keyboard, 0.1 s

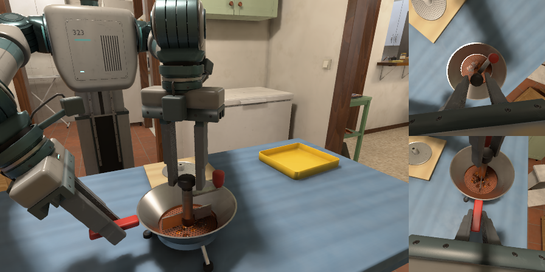R -153 275 331, 45 86 23, 45 0 -89, 22. L -35 218 391, 0 100 0, 95 0 -30, 42. Base. Camera 346, 0 32 95, 100 1 0

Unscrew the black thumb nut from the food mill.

R> x22 L> a1 e3
